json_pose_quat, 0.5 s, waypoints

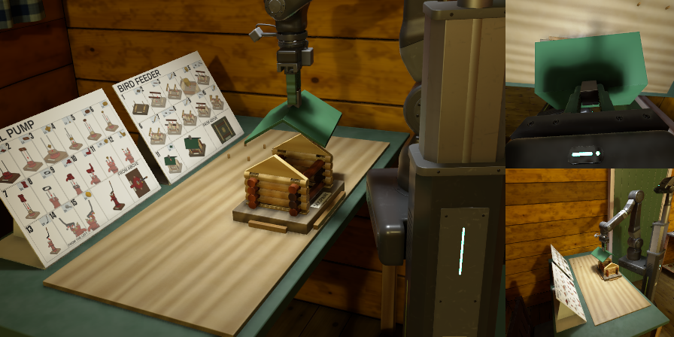R 226 292 259, 1 0 -100, 98 -22 1, 27. Base. Camera -1163 256 669, 92 10 -39, 8 -100 -6
{"arm": {"position": [0.226, 0.292, 0.259], "rotation": [0.003, 0.781, 0.624, 0.002], "gripper": 0.027}, "base": [0.000, 0.000, 0.000]}

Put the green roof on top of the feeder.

{"arm": {"position": [0.159, 0.306, 0.222], "rotation": [0.000, 0.832, 0.554, 0.001], "gripper": 0.023}}
